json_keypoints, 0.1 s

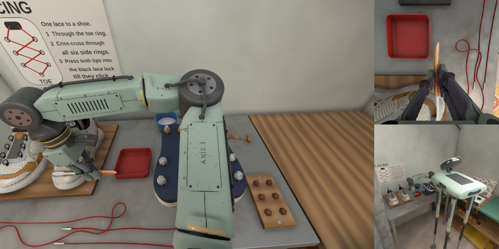R 505 322 82, 4 -19 -98, -99 -16 -1, 11. Base. Head 6 40. Camera 241 9 520, 76 8 -64, 10 -99 0
{"arm": {"points": [499.5, 344.4, 199.8, 519.8, 324.3, 82.2, 489.4, 319.4, 81.9]}, "base": [0.0, 0.0, 0.000], "head": [0.100, 0.699]}

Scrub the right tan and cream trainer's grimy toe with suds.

{"arm": {"points": [497.9, 345.7, 199.1, 511.6, 326.0, 81.1, 491.8, 323.8, 80.9]}, "base": [0.0, -0.1, 0.000], "head": [0.100, 0.696]}
